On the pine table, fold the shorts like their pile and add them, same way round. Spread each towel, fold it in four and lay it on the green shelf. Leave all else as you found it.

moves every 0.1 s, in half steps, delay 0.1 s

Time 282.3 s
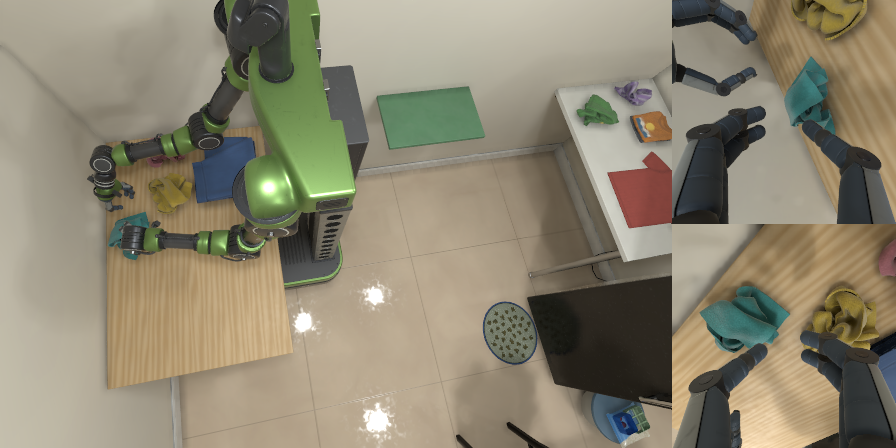C572 R324836371500600500542500591036t500473646i512526647m488526647e414771413 L340833339438565544553576463040t500529646i512472647m488472647e452780320

R502564500e494552499 L502564502e498556500
R502566500e494554499 L502566502e498556500
R502562502e496554499 L502562500e498556500
R502556502e496554499 L502556500e498556500
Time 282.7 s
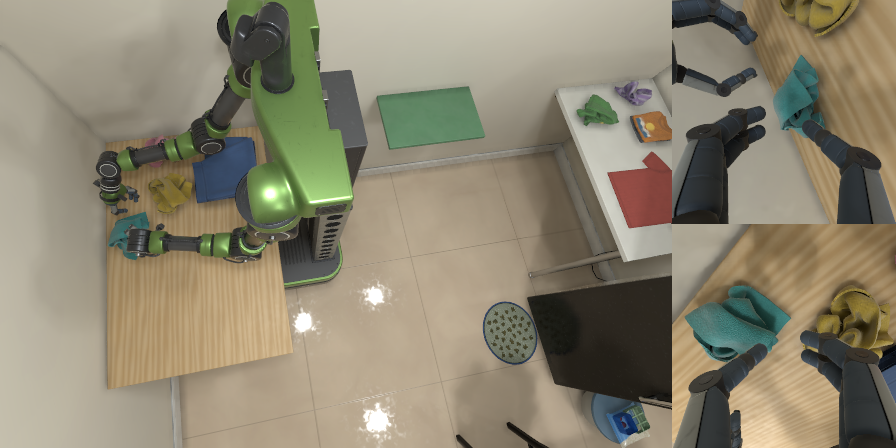C572 R324846371500600500542500591036t500473646i512526647m488526647e414779413 L340843339438565544553576463040t500529646i512472647m488472647e452788320

R502554502e496554499 L502554500e498556500
R502550500e496554499 L502550500e498556500
R502540500e498556500 L502540500e498556500
R502524500 L502524500
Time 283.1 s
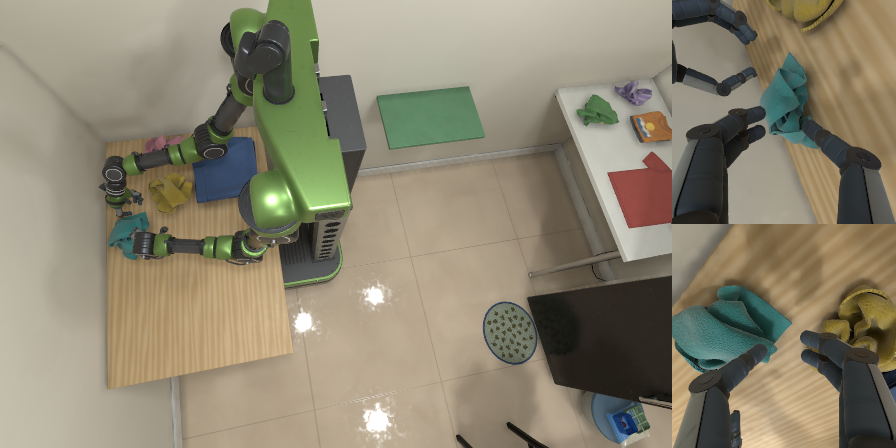C572 R324855371500600500542500591036t500473646i512526647m488526647e414788413 L340852339438565544553576463040t500529646i512472647m488472647e452798320

hold
hold
hold
L501512504500500502500
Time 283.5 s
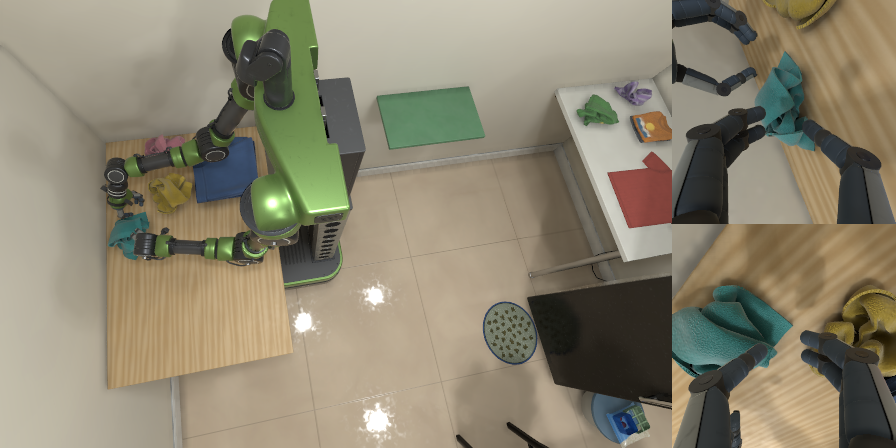C572 R324857371500600500542500591036t500473646i512526647m488526647e414793413 L340854339438565544553576463040t500529646i512472647m488472647e452803320

L497524507
L494534509501500504500
L490538510503498504500
L486536513503498504500
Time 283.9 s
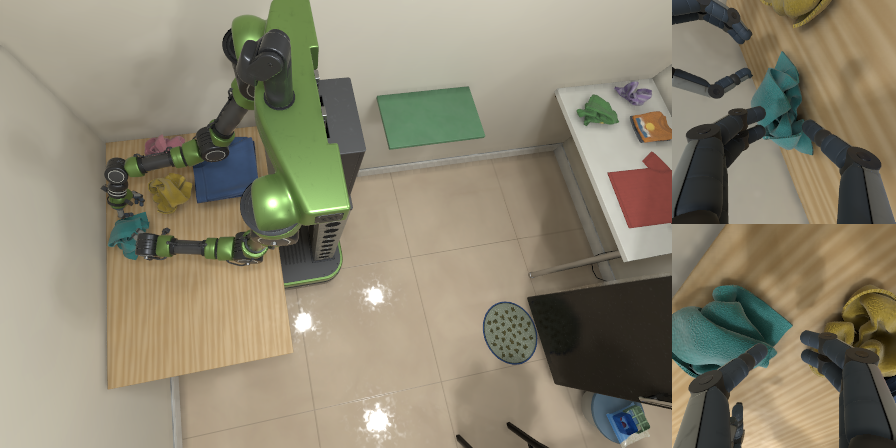C572 R324857371500600500542500591036t500473646i512526647m488526647e414793413 L340857340437564544552577463040t500529646i512472647m488472647e452802320

L485534515503498504500
L481530518
L477526519501500504500
L472520522
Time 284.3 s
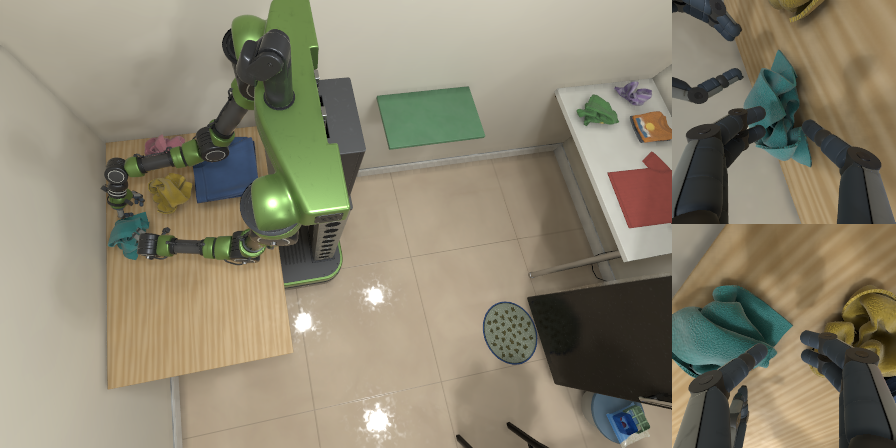C572 R324857371500600500542500591036t500473646i512526647m488526647e414793413 L336863343435562545551579465040t500529646i512472647m488472647e450802321

L470516523
L466508523
L468504523
L470500523
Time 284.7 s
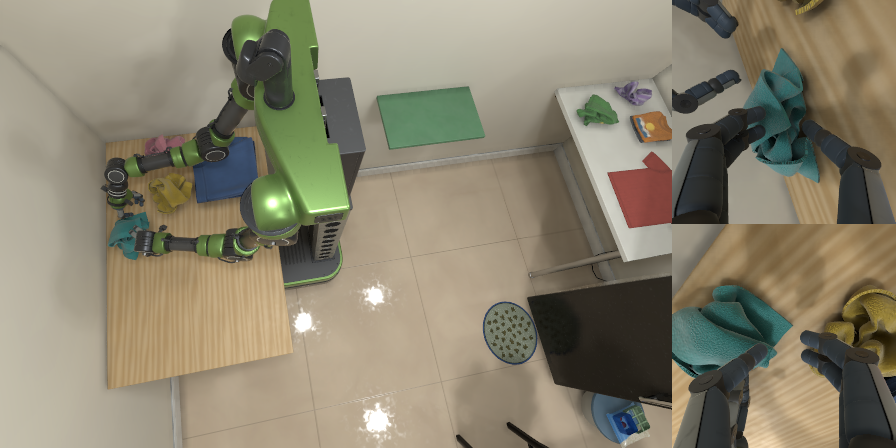C572 R324857371500600500542500591036t500473646i512526647m488526647e414793413 L331866346435561545550579465040t500529646i512472647m488472647e444799322

L474498522
L482498514
hold
L498498502
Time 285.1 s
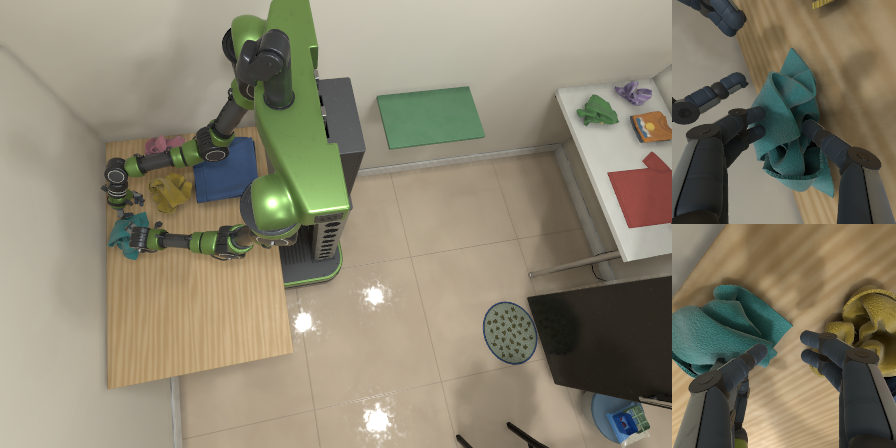C572 R324857371500600500542500591036t500473646i512526647m488526647e414793413 L327866349435561545550579465040t500529646i512472647m488472647e438797323

hold
hold
Lt500495500i500505500m500505500
hold
Lt500495500i500505500m500505500
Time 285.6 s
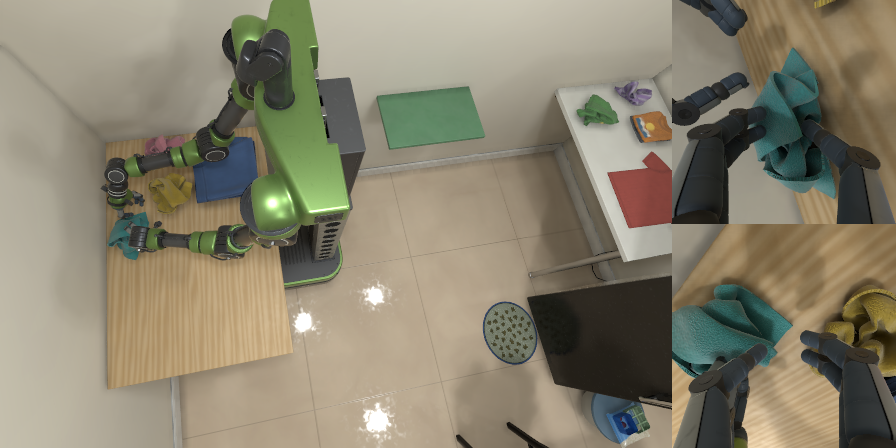C572 R324857371500600500542500591036t500473646i512526647m488526647e414793413 L327866349435561545550579465036t500527646i512474647m488474647e438796323

Lt500495500i500505500m500505500
Lt500495500i500505500m500505500
Lt500495500i500505500m500505500
Lt500495500i500505500m500505500
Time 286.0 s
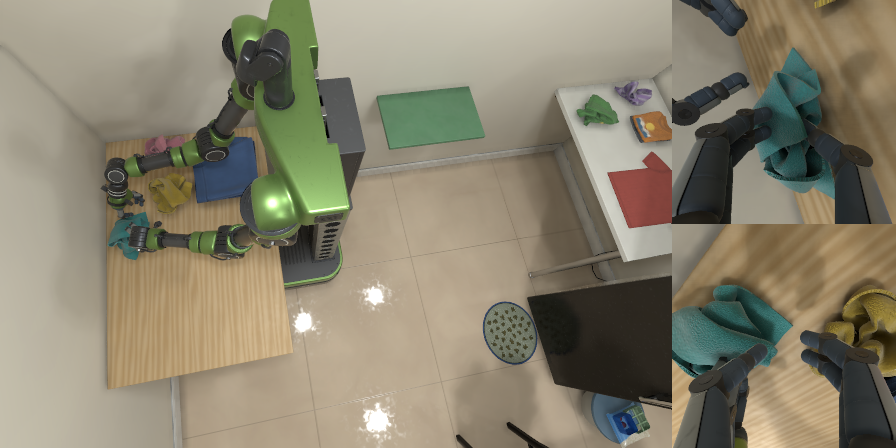C572 R324857371500600500542500591036t500473646i512526647m488526647e414793413 L326866349435561545550579465024t500521646i512480647m488480647e438796323

Lt500495500i500505500m500505500
Lt500495500i500505500m500505500
Lt500495500i500505500m500505500
Lt500495500i500505500m500505500
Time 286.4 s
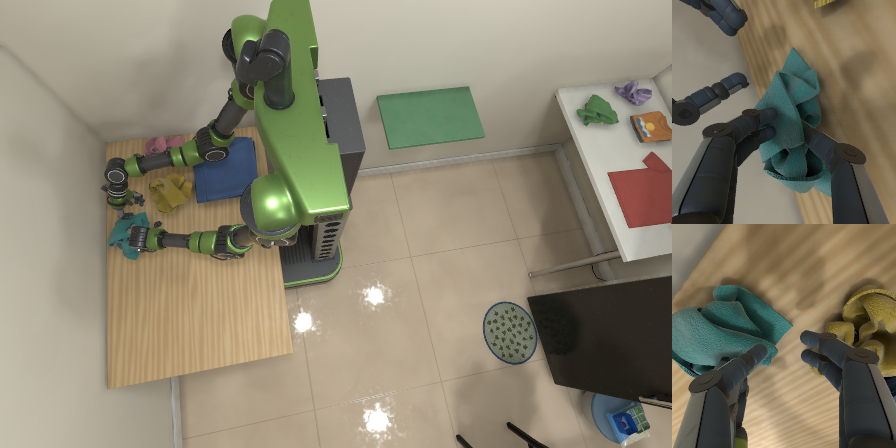C572 R324857371500600500542500591036t500473646i512526647m488526647e414793413 L327866349435561545550579465013t500515646i512485647m488485647e438796323

Lt500495500i500505500m500506500
Lt500494500i500505500m500506500
Lt500494500i500506500m500506500
Lt500493499i500506499m500507499
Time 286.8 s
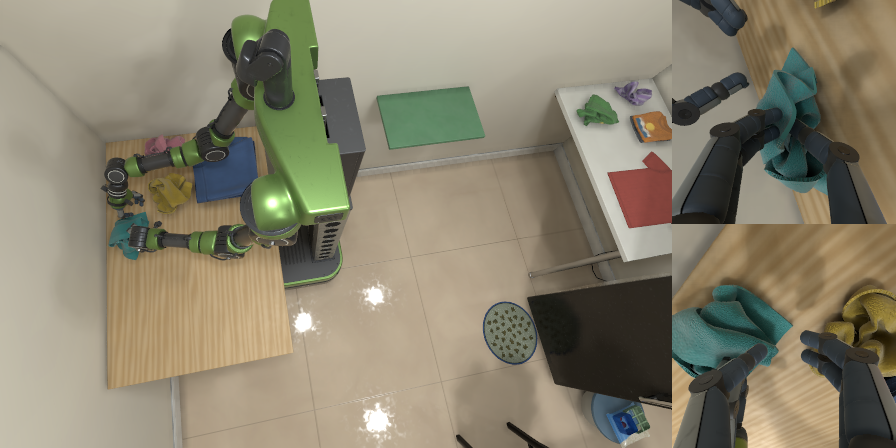C572 R324857371500600500542500591036t500473646i512526647m488526647e414793413 L327866349435561545550579465004t500511646i512490647m488489648e438796323

Lt500492499i500507500m500508499
Lt500497498i500507499m500509498
Li500508499m500505498
Lt500488495i500508496m500511495
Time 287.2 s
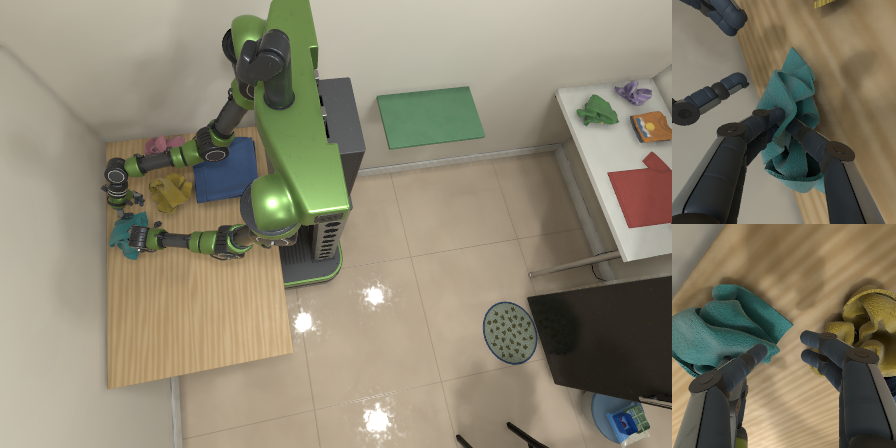C572 R324857371500600500542500591036t500473646i512526647m488526647e414793413 L327866349435561545550579465001t500509648i512493648m488491649e438796323

Lt500475488i500516491m500519490
Lt500466479i500524485m500527485
Lt500465477i500526484m500529483
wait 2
L502496500
hold
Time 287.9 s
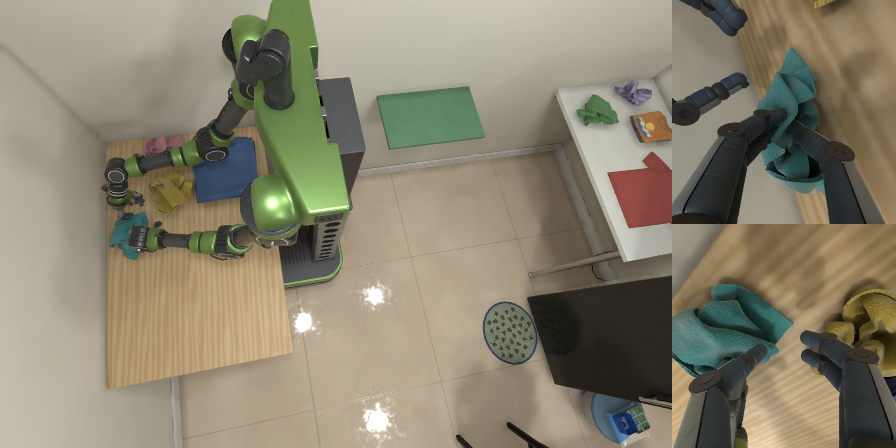C572 R324857371500600500542500591036t500473646i512526647m488526647e414793413 L327866349435561545550579465000t500507646i512495647m488492648e438796323

hold
hold
hold
L502496500
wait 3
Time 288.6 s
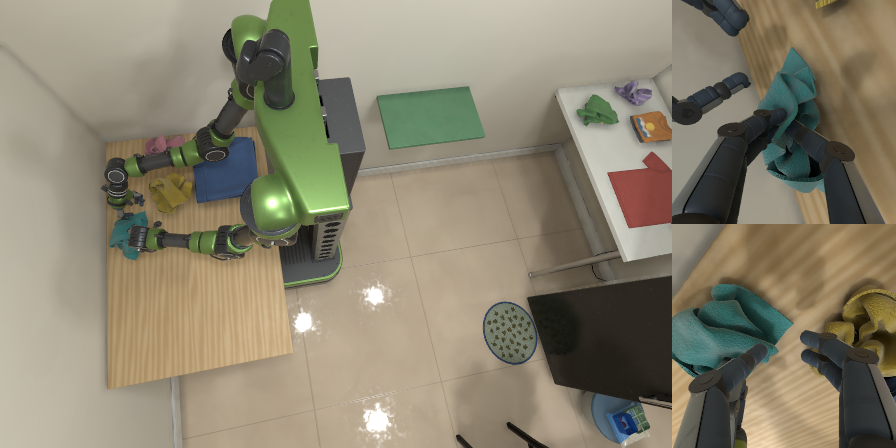C572 R324857371500600500542500591036t500473646i512526647m488526647e414793413 L326866349435561545550579465000t500507646i512495647m488492648e438796323

L502496500
hold
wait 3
L504482499
L503468495
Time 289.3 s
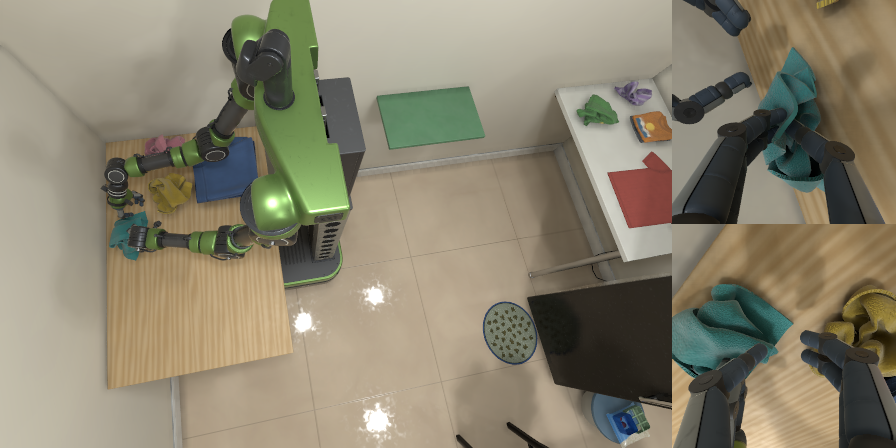C572 R324857371500600500542500591036t500473646i512526647m488526647e414793413 L326865349435561545550579465000t500507646i512495647m488492648e438796323

L504454491
L505450487
L508448480
L511448475
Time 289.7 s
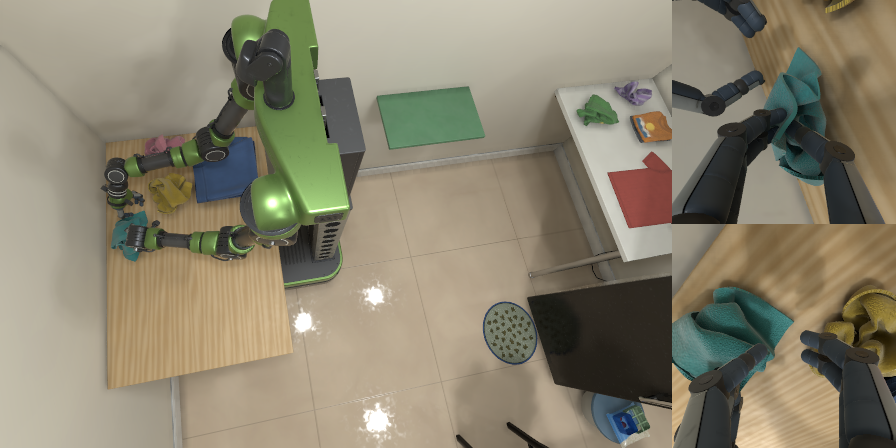C572 R324857371500600500542500591036t500473646i512526647m488526647e414793413 L327860348435561545550579465000t500507646i512495647m488492648e440797323

L516450468
L519452465
L521458463
L519464463
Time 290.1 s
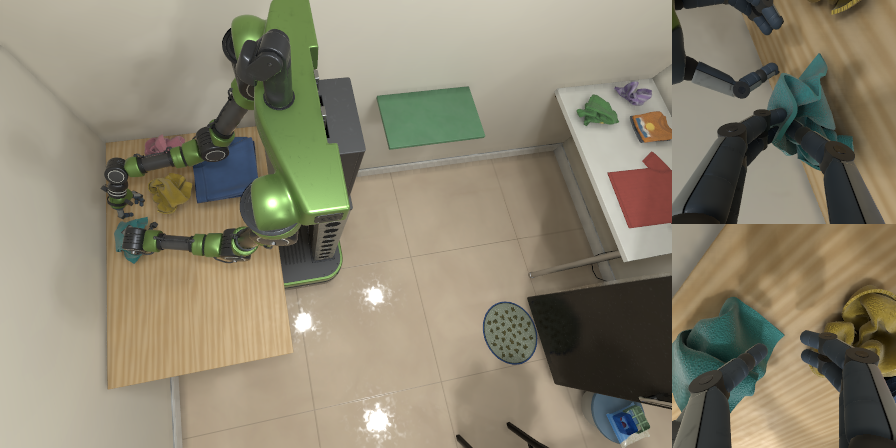C572 R324858371500600500542500591036t500473646i512526647m488526647e414793413 L329852344435561545550579465000t500507646i512495647m488492648e443799321

L515476474
hold
L505494495
hold
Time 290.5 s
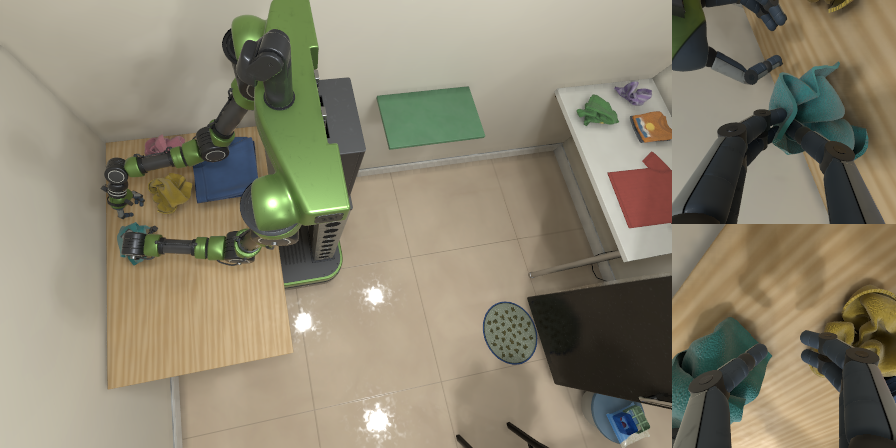C572 R324857371500600500542500591036t500473646i512526647m488526647e414793413 L331847339435561545550579465000t500507646i512495647m488492648e445800320

hold
L502498500
hold
L504494499
L509478496500498502500
L517460492502496502500
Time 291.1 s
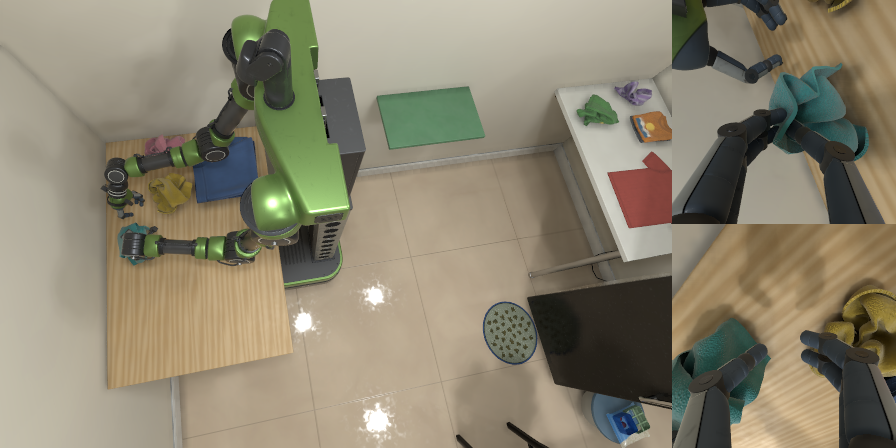C572 R324857371500600500542500591036t500473646i512526647m488526647e414793413 L331847339435561545550579465000t500507646i512495647m488492648e445800320

L526442488503494504500
L532432487503494505500
L536426486503494505500
L538424484504494507500
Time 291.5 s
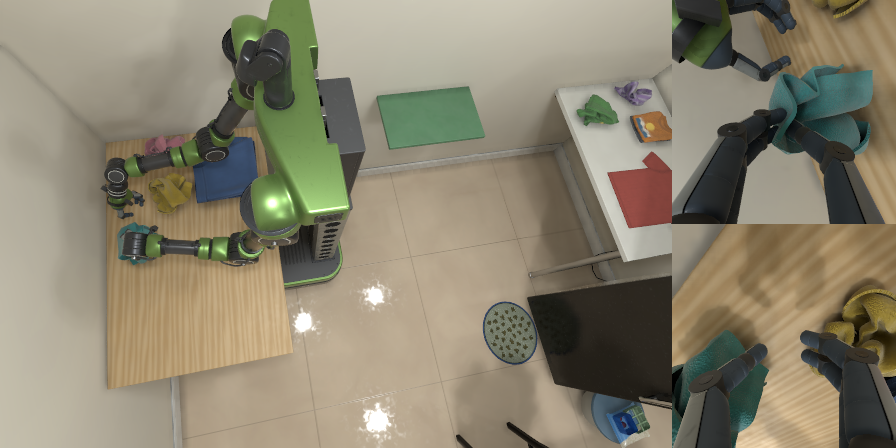C572 R324858371500600500542500591036t500473646i512526647m488526647e414793413 L334840337433560544550580467000t500507646i512495647m488492648e449801319

L540420484506494507500
L543420483506494507500
L545420482506496507500
L548422484504496507500
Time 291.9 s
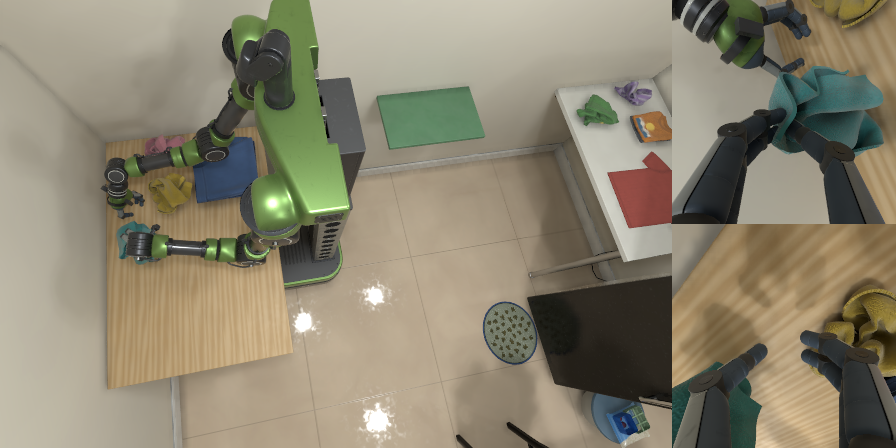C572 R324857371500600500542500591036t500473646i512526647m488526647e414793413 L340827335429556543548583471000t500507646i512495647m488492648e455803319

L546424484504498507500
L546430486504498507500
L544434487506498507500
L540444488
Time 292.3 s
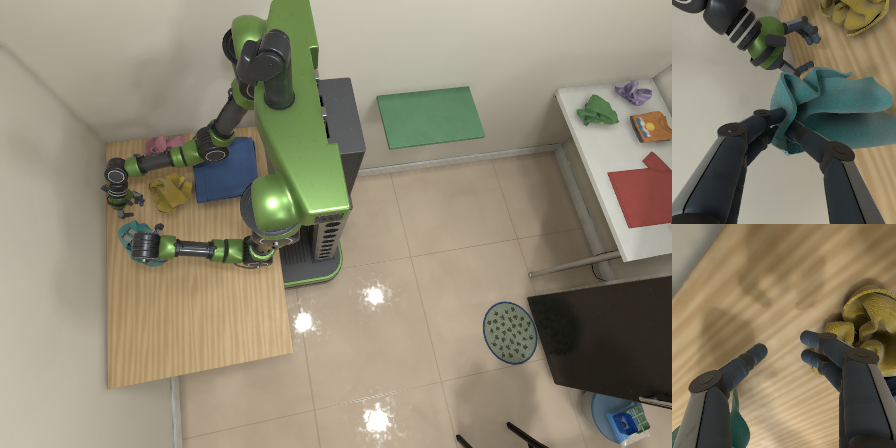C572 R324857371500600500542500591036t500473646i512526647m488526647e414793413 L347815332426553542545585473000t500507646i512495647m488492648e460805318

L529460492503498504500
hold
L508490498
hold
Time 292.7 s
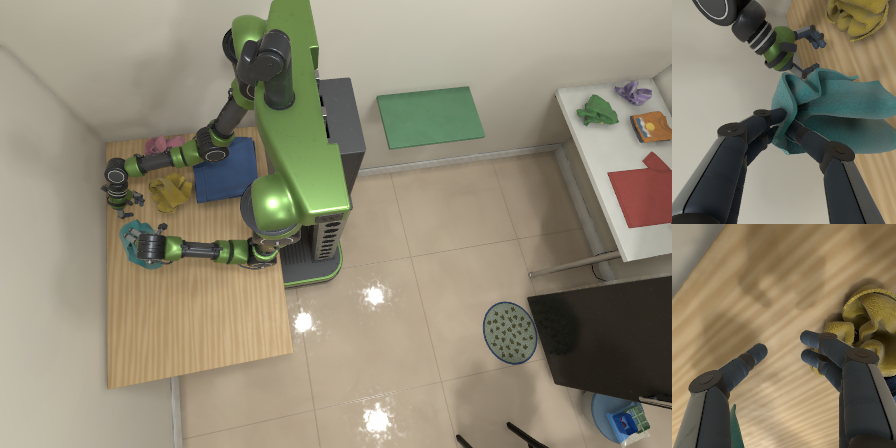C572 R324857371500600500542500591036t500473646i512526647m488526647e414793413 L352808330425550542544587475000t500507646i512495647m488492648e463805318

hold
hold
hold
hold
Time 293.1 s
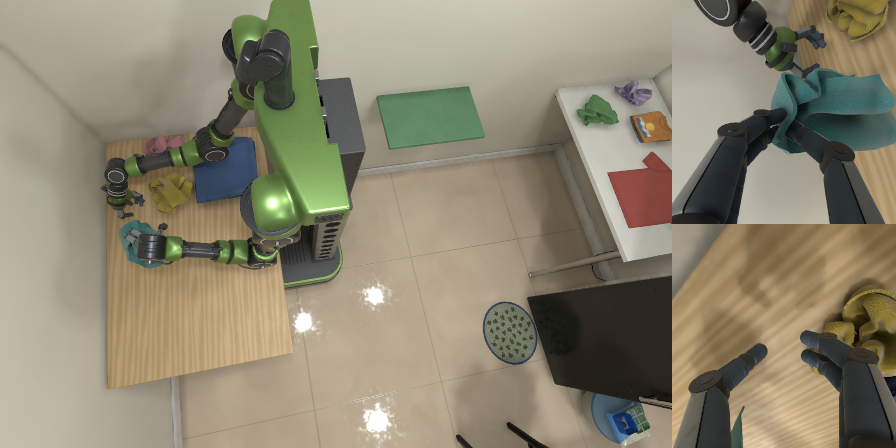C572 R324857371500600500542500591036t500473646i512526647m488526647e414793413 L352808330425550542544587475000t500507646i512495647m488492648e463805318

hold
hold
hold
hold
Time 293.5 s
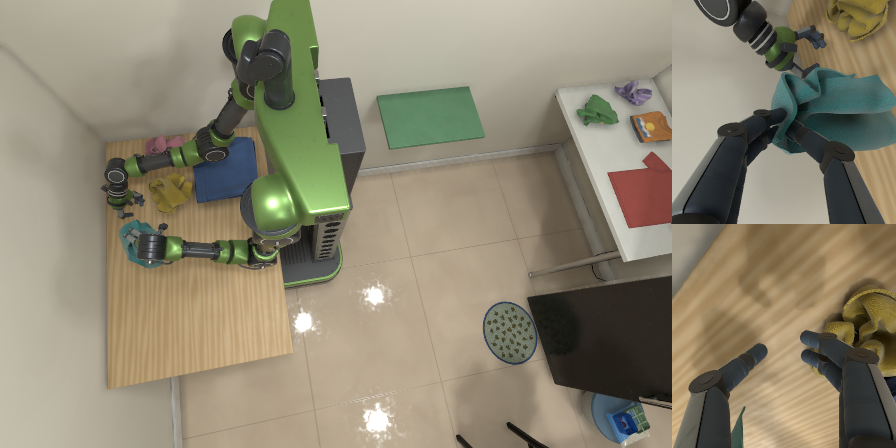C572 R324857371500600500542500591036t500473646i512526647m488526647e414793413 L352808330425550542544587475000t500507646i512495647m488492648e463805318

hold
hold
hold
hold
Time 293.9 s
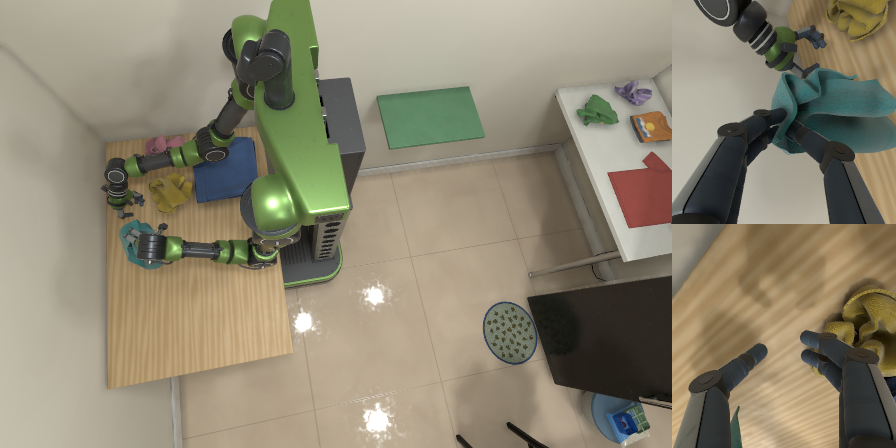C572 R324857371500600500542500591036t500473646i512526647m488526647e414793413 L352808330425550542544587475000t500507646i512495647m488492648e463805318

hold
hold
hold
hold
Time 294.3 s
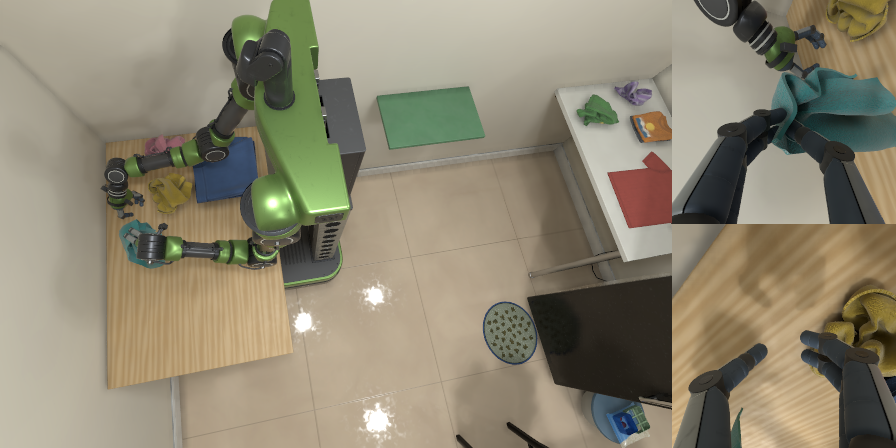C572 R324857371500600500542500591036t500473646i512526647m488526647e414793413 L352808330425550542544587475000t500507646i512495647m488492648e463805318

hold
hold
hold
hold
